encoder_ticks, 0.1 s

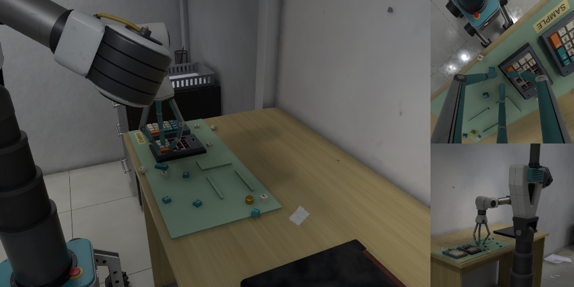R joints 62 43 -92 129 59 -86 66, 406 -90 62, 1 1 -100, 93 37 1, 27, tips 0 -20 199, 17 10 199, -17 9 199. Torso joints 401. Base. Camera 222 -959 528, 32 82 -47, 93 -37 -2
2750,2532,1000,3511,2719,1065,2794,27,0,-20,199,17,10,199,-17,9,199,401,0,0,2048

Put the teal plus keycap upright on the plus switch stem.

2732,2585,989,3525,2699,1088,2829,27,0,-19,199,17,10,199,-17,9,199,401,0,0,2048
